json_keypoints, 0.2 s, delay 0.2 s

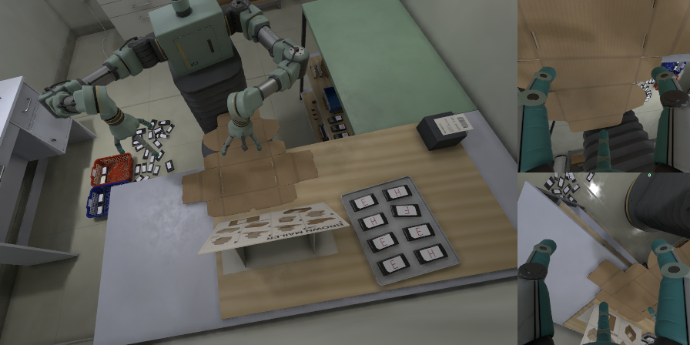R 413 -336 1065, 0 0 -100, 0 100 0, 142, tips 0 -82 147, 71 41 147, -71 41 147. L 503 10 964, -13 -18 -97, 33 -93 13, 142, tips 0 82 147, 71 -41 147, -71 -41 147. Base. Camera 1062 -12 1785, -44 4 -90, 36 92 -13
{"right": {"points": [413.6, -335.7, 1184.9, 413.4, -416.7, 1064.9, 413.4, -254.6, 1065.0], "thumb": [0.0, -81.8, 146.7], "index": [70.7, 40.8, 146.7], "middle": [-70.7, 40.8, 146.7]}, "left": {"points": [518.5, 31.3, 1081.1, 529.6, -66.2, 974.6, 475.5, 85.2, 953.8], "thumb": [0.0, 82.0, 146.6], "index": [71.1, -41.0, 146.5], "middle": [-71.1, -41.0, 146.5]}, "base": [0.0, 0.0, 0.000]}

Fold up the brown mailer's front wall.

{"right": {"points": [413.8, -335.4, 1185.0, 413.5, -416.4, 1065.0, 413.5, -254.3, 1065.1]}, "left": {"points": [522.7, 2.3, 1090.4, 545.0, -77.5, 971.6, 495.5, 76.8, 969.2]}, "base": [0.0, 0.2, 0.000]}
